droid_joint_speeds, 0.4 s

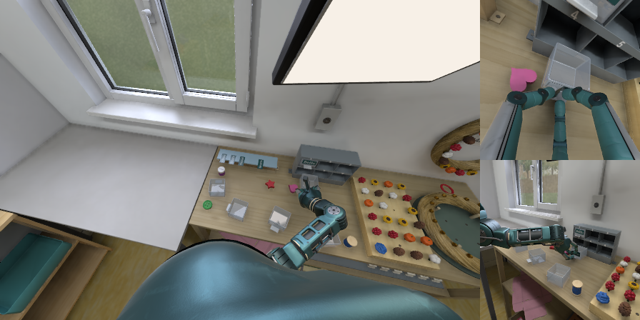R joints 76 20 77 56 -86 40, 351 -465 35, 52 -51 -69, -67 -74 3, 14, tips 0 -19 152, 11 6 150, -12 7 151. Torso joints 676. Base. Camera 101 -25 765, 59 -21 -78, -33 -94 0

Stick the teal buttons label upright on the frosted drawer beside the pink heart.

[0.01, 0.06, -0.10, 0.08, -0.02, 0.03, 0.82, 0.000, -0.017, 0.002, 0.019, 0.012, 0.001, -0.021, 0.012, 0.003, 0.000, 0.000, 0.000, 0.000]
